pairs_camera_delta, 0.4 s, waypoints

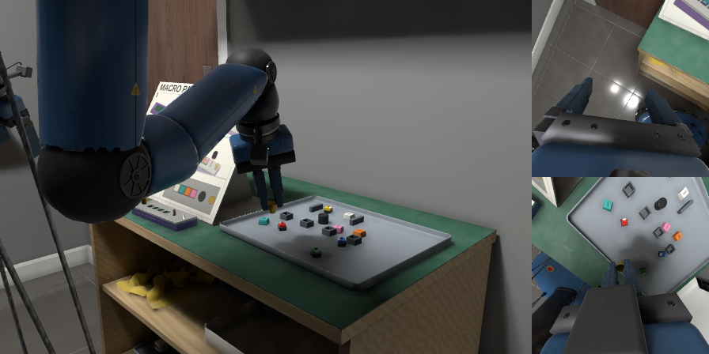R 8 38 785, 14 86 50, 97 -22 10, 14. L -543 -74 1008, 0 73 68, 87 33 -36, 94. Camera 329, 0 -97 -25

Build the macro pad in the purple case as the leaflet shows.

R: position x=-43 y=-18 z=+28 rotation rx=+2.7 ry=-40.2 rz=-27.5 grip=-14 | L: position x=+0 y=+0 z=+0
